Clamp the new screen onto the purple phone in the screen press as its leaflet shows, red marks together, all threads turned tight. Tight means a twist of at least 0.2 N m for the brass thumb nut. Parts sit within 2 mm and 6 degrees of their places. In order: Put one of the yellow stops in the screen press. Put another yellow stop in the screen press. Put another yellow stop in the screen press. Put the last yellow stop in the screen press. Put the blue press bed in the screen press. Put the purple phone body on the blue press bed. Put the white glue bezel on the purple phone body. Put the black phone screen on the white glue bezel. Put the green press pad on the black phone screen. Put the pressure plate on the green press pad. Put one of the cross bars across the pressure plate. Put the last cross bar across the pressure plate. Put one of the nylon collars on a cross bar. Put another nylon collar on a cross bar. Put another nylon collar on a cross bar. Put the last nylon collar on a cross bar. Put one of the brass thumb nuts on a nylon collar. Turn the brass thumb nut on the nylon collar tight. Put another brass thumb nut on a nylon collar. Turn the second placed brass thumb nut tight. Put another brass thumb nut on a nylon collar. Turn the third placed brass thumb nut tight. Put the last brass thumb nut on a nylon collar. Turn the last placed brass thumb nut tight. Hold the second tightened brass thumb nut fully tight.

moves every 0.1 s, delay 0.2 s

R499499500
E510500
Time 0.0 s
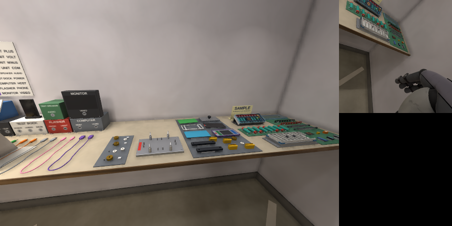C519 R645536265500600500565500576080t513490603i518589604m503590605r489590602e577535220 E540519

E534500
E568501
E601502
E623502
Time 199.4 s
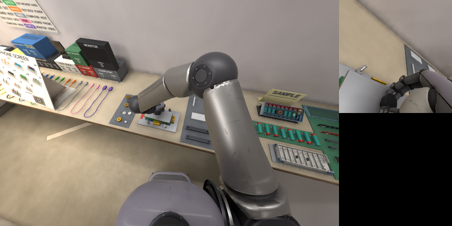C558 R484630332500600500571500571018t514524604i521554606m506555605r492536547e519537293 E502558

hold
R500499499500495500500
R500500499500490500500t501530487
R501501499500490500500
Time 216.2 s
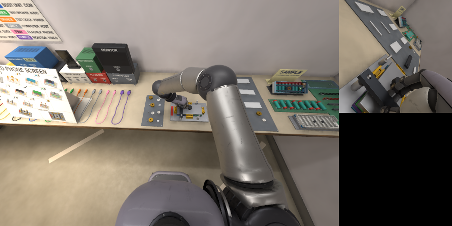C558 R516635344511599501599489495014t512526604i520552606m505552605r491536546e527548300 E502558

R502501499501500510500
hold
hold
hold
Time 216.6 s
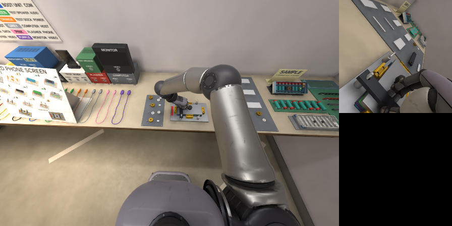C558 R517636344503600501600497495014t512525604i520552605m505552605r491536546e530548300 E502558

hold
R500500499499499500500t502519493i498489496m500490496
Rt500507498i500496499m500496499
Rt500499500i500501500m500501500
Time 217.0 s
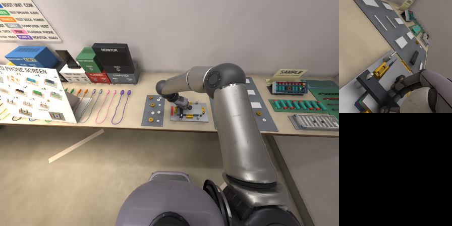C558 R517636344501600502600499495014t512525604i520552605m505552605r491536546e532547300 E502558

R499499500500500500500t500498500i500502500m500502500
Rt500498500i500504500m500504500
Rt500497500i500504500m500504500
R499498499t500497500i500504500m500504500r500499504
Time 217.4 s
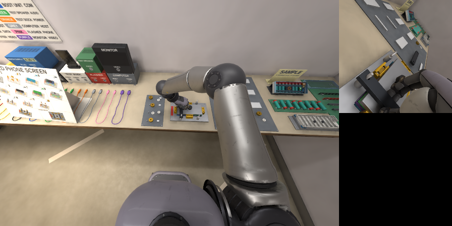C558 R517637344501600501600499496018t512523605i520554606m505554606r491536546e532547300 E502558

R499496499t500497500i500503500m500503500r500499505
R502486499500498500500t500494500i500506500m500508500r500500505
R508476498500494500500r501499505
R521477497500484500500t501497500
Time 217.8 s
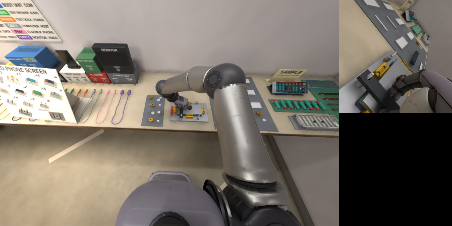C558 R516636344501600501600499496025t512520605i519558606m505558606r491535550e532547300 E502558

R533485495500475500500r500499503e527468486
R542494494500468500500m500499500
R545498493500465500500r500500501
R546499493500464500500
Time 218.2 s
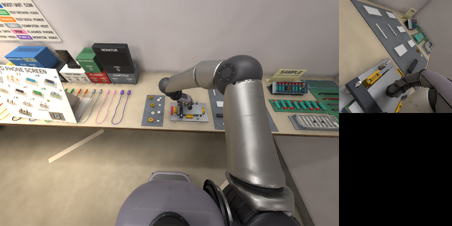C558 R522630344501600501600499510035t513516605i520563606m505565606r492534554e537540297 E502558

R546500492500464500500
R547500492499464500500
R546501492499464500500
R546501492499464500500
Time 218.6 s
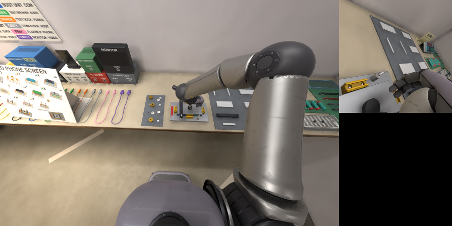C558 R536630342500600502588499547035t513516605i520563606m505563605r492534555e549531291 E502558

R546501492499464500500
R546500492499464500500
R546500492500464500500
R546501492500464499500
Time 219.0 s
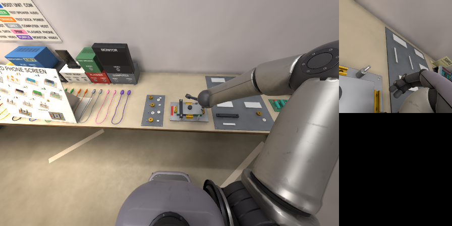C558 R551630340500600501563500577035t513516605i520563606m505563605r492534555e563527283 E502558

R547502492500465499500
R550505492500470499500
R552509492500475499500
R550512492500483500500
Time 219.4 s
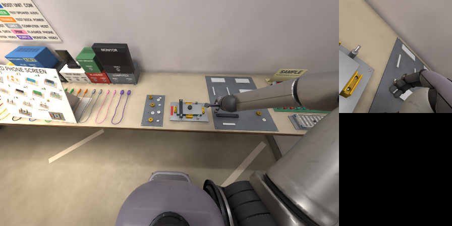C558 R566630338500600500528500596035t513516605i520563606m505563605r492534555e578528273 E502558

R543512493
R529509495500496500500
hold
hold
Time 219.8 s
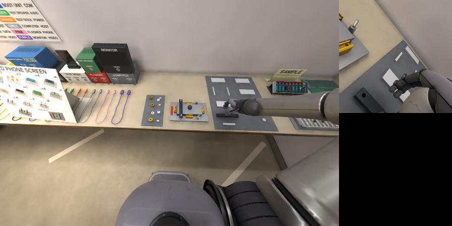C558 R582634335500600500506500600035t513516605i520563606m505563605r492534555e588532265 E502558

hold
hold
hold
hold
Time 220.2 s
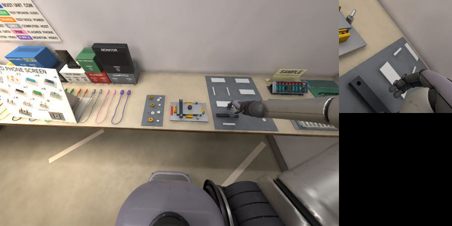C558 R586635335500600500505500600035t513516605i520563606m505563605r492534555e590534264 E502558

hold
R498499500
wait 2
R499503500
R499507499
R499513499
R499516499t500504500i500495500m500495500
R499517500t500505500i500494500
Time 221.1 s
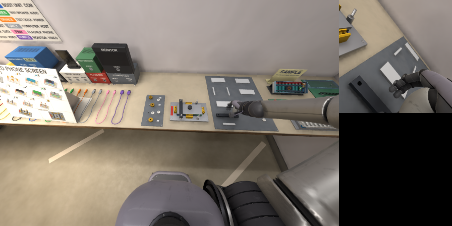C558 R586636335500600500505500600035t513516605i520563606m505563605r492534555e590535264 E502558

R499514500t500505500i500494500m500494500
R499509500t500505500i500494500m500494500
Rt500504500i500494500m500494500
Rt500504500i500494500m500494500
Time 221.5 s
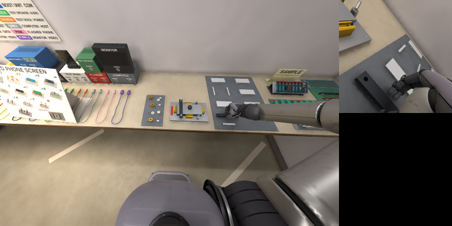C558 R586641335500600500505500600025t513520605i520558606m505558606r492534555e592539265 E502558

Rt500504500i500493500m500494500
Rt500505499i500497499m500498499
Rt501515495i499493497m500494496r500500498
Rt502524490i498490495m499491494
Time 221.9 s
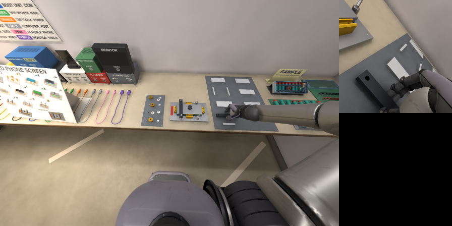C558 R586642335500600500505500600017t513522605i520552606m505552606r492534555e593541265 E502558

Rt503525490i498488495m499489495r500500497
R499491500t503525490i498487495m499488495
R499478500t502524491i498486495r500500498
R494467501500506500500r500500498
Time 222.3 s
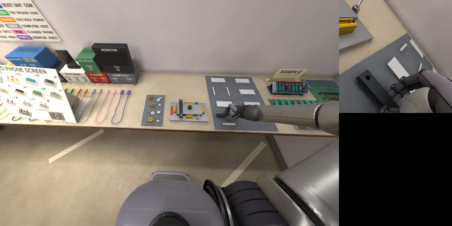C558 R586643335500600500505500600014t513525604i520552605m505552605r492534553e593541265 E502558

R487465502499516500500r500500498e473465504
R479471503499526499500e468468512
R474481504499534499500r500500498e465475520
R470489504500539499500e462482526
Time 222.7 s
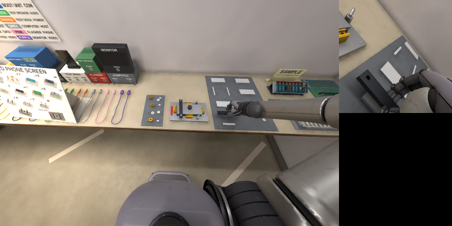C558 R584635335499600500510500599014t513525604i519552605m505552605r492534551e588533265 E502558

R469493504500541500500e458487530
R468494505500542500500r500501498e456491531
R467495505500542500500e456495530
R465495505500541499500
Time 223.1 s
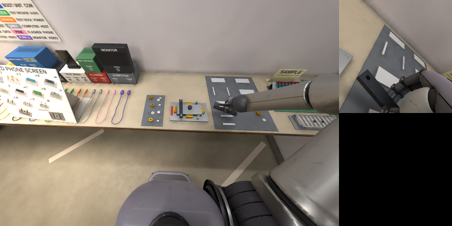C558 R576630337500600500548500588014t513525604i519552605m505552605r492534549e577526272 E502558

R463496505500540499500
R460497505500539500500r500501499
R456498506500538500500
R452499507500536500500
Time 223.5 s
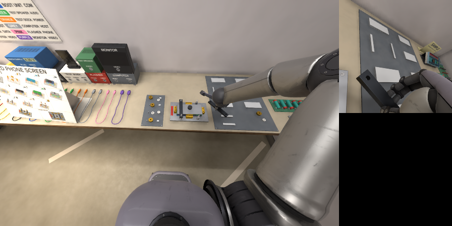C558 R566628339500600500582499557014t513525604i519552605m505552605r492535547e564525282 E502558

R449499507499535500500
R452501506499531501500
R459504505499525501500
R471505503500518501500
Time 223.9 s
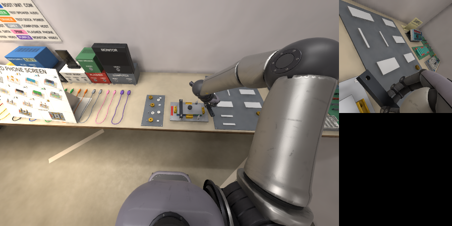C558 R552628342501600500598499520014t513525604i519552605m505552605r492536546e552530290 E502558

R484504501500510500500
R493501500
hold
hold
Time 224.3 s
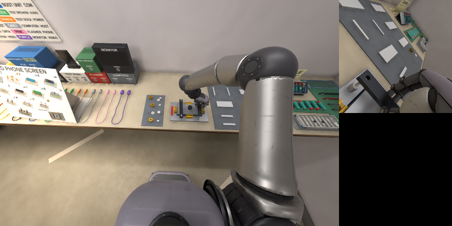C558 R542629343500600500600500496014t513525604i519552605m505552605r492536546e545535294 E502558

hold
R500499500501499500500
R500500500501499499500
R500500500501499499500
R500501500
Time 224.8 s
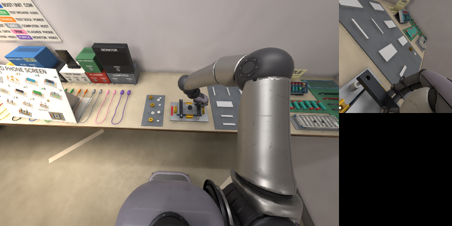C558 R541630343500600500600500495014t513525604i519552605m505552605r492536546e545536295 E502558

R500502500
R500504499
R499505499
R499505499
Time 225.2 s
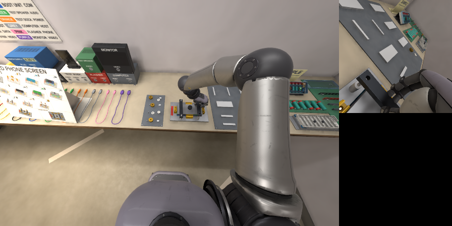C558 R541630343501600500600499496014t513525604i519552605m505552605r492536546e544536295 E502558

hold
R499502499
hold
hold
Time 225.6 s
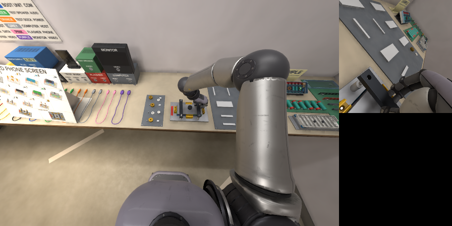C558 R541632343501600500600499496014t513525604i519552605m505552605r492536546e544537296 E502558

hold
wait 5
R501501499500500505500
R502503499501500510500
R503506499501500510500
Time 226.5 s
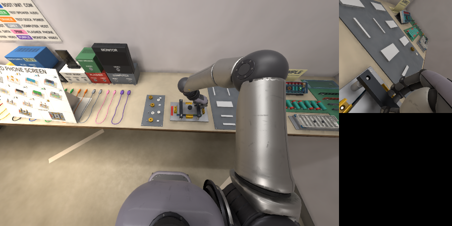C558 R541632343501600500600499496014t513525604i519552605m505552605r492536546e544537296 E502558

R502507499
R501507499
R499506499500500499500
R497505499500500495500
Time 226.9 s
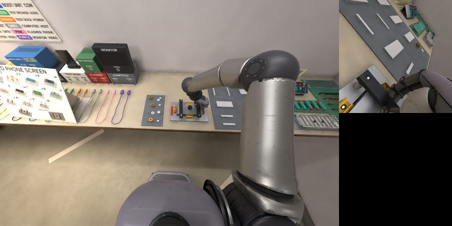C558 R542634343492600501600508496014t513525604i519551605m505551605r492536546e548537295 E502558

R496503499500500490500
R495501499500500491500
hold
hold
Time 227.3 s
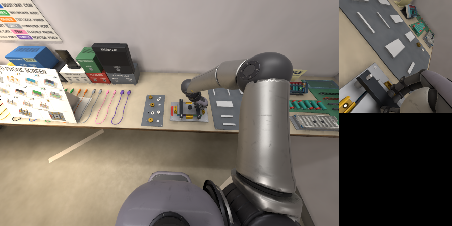C558 R542636343496600501600504496014t513525604i519551605m505552605r492536546e546539296 E502558

hold
hold
Rt501513496i499493498m500494498
R499499499499499499500t500499500i500499500m500499500
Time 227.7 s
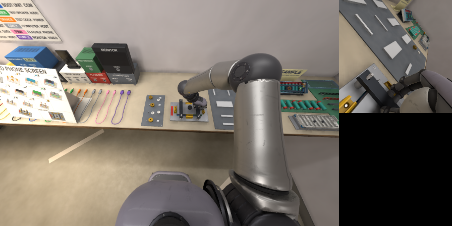C558 R541636343501600501600499496014t513525604i519552605m505552605r492536546e543540297 E502558

Rt500498500i500501500m500501500
Rt500497500i500502500m500502500
R499499500500500500500t500497500i500504500m500504500
Rt500497500
Rt500498500i500503500m500503500r500500501
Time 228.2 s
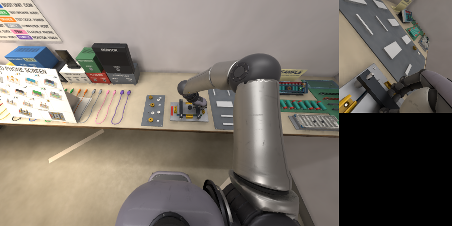C558 R541636343502600500600498497020t513522604i520554606m505554606r492536546e543540297 E502558

R499496499t500498500i500504500m500504500r500499504
R497486499500498500500t500498500r500499505
R493476499500495500500r500500505
R483477498500485500500r500499505
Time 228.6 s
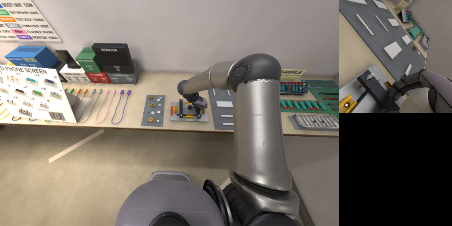C558 R541636343501600500600499497027t513519604i520559606m505559606r492535549e543540297 E502558

R473485498500476500500m500501499e489482490
R465493498500468500500r500499503
R461498498500465500500
R460500498500463500500
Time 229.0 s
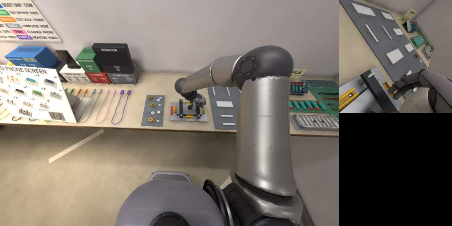C558 R536630343501600500599499514029t513518604i520560606m505560605r492534554e543535294 E502558

R460500498500463500500
R460501497500463500500
R460501497500463501500
R460501497499463501500
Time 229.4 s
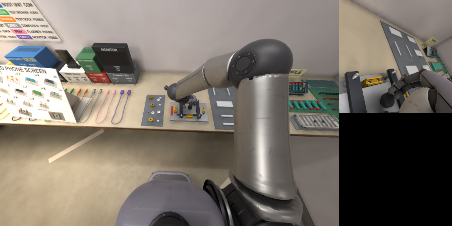C558 R524630343501600501586499551030t513518604i520560606m505561605r492534556e538531292 E502558

R460500498499464501500
R461500498500464500500
R460501498500464500500
R460501498500464500500
